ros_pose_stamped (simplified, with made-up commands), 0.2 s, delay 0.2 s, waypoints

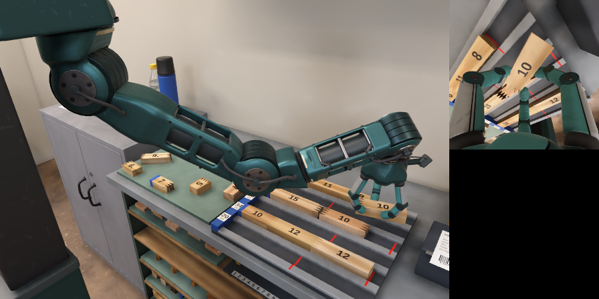R 499 -389 86, 4 5 -100, -95 -30 -5, 43, tips 0 -34 153, 24 14 151, -24 14 151. Base. Camera -180 -561 579, 64 61 -46, 67 -74 -5
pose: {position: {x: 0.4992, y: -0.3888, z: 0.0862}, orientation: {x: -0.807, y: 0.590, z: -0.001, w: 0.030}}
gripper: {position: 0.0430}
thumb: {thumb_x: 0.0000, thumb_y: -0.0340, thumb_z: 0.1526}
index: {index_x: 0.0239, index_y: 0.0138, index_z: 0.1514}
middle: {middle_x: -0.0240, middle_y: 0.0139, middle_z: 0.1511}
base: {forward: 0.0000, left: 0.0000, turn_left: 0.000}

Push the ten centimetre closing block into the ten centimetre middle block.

pose: {position: {x: 0.4673, y: -0.4310, z: 0.0642}, orientation: {x: -0.715, y: 0.698, z: 0.005, w: 0.027}}
gripper: {position: 0.0280}
thumb: {thumb_x: 0.0000, thumb_y: -0.0225, thumb_z: 0.1493}
index: {index_x: 0.0208, index_y: 0.0077, index_z: 0.1500}
middle: {middle_x: -0.0201, middle_y: 0.0069, middle_z: 0.1491}
base: {forward: -0.0001, left: 0.0000, turn_left: 0.000}
